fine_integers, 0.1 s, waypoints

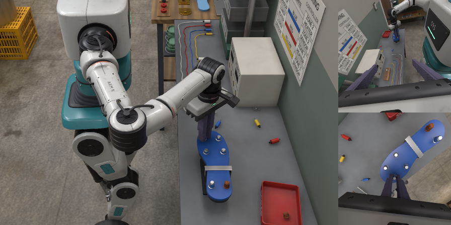R 366 -340 96, 0 -1 -100, -81 -58 0, 14. L 318 175 362, 18 -73 -66, -98 -14 -12, 128. Base. Camera 185 -1132 956, 6 73 -69, 100 -8 0
36594,-34009,9644,27918,-14316,62,1413,31776,17468,36171,18460,-16914,9485,12800,0,0,0

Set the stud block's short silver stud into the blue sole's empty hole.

36549,-33858,9479,23822,-20464,18,9,31823,17400,36155,18460,-16912,9484,12800,61,0,2
